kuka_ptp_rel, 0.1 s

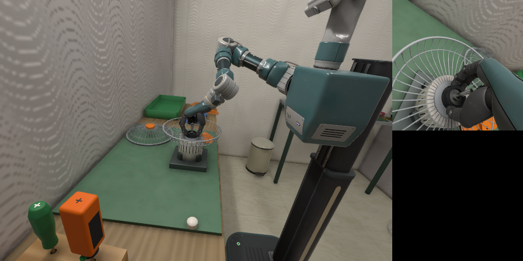R joints 111 35 -117 132 -123 79 -67, 451 -51 146, 1 1 -100, 99 -17 1, 33, tips 14 23 124, 25 70 125, 6 72 125, -10 40 60, -21 40 54. Torso joints 683. Base. Camera 420 621 464, 2 -91 -42, -99 -6 8

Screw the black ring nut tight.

PTP_REL {A1 -1.06, A2 -2.99, A3 1.42, A4 -3.06, A5 5.19, A6 5.30, A7 8.87}
GRIP(18.6)
SET_thumb({thumb_x -0.1, thumb_y -0.9, thumb_z 1.2})
SET_ring({ring_x 0.1, ring_y 0.5, ring_z -1.5})
